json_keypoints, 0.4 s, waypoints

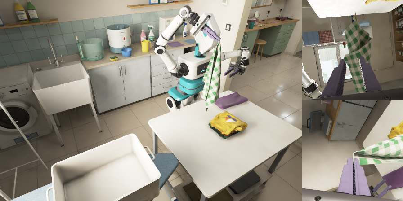R 390 -244 634, 70 44 -56, -52 -21 -83, 2. L 360 14 302, 9 -99 -14, 100 9 -1, 31. Base. Camera 1058 -1193 952, -68 45 -57, 57 82 -3
{"right": {"points": [306.0, -297.6, 700.9, 395.8, -242.1, 642.9, 384.4, -246.7, 624.9]}, "left": {"points": [349.3, 132.6, 318.5, 385.9, 16.8, 301.4, 334.7, 12.0, 301.7]}, "base": [0.0, 0.0, 0.000]}

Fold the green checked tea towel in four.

{"right": {"points": [301.0, -277.0, 701.5, 402.6, -245.7, 644.8, 392.2, -250.2, 627.5]}, "left": {"points": [349.2, 133.5, 318.2, 385.8, 17.7, 301.1, 334.7, 12.8, 301.4]}}
